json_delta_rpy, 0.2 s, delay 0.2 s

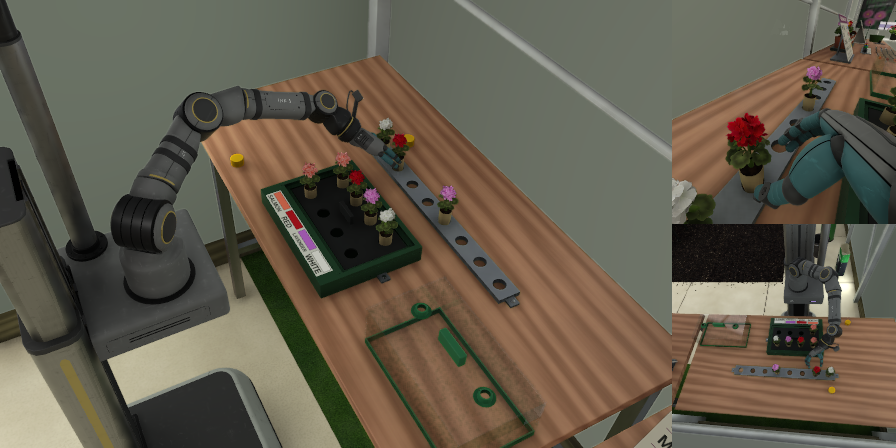R 682 116 69, 64 8 -76, 13 -99 0, 52, tips 12 7 105, 17 71 106, 4 72 105. Base. Camera -7 -993 1116, 31 64 -70, 90 -44 -1

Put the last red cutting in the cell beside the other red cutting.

{}
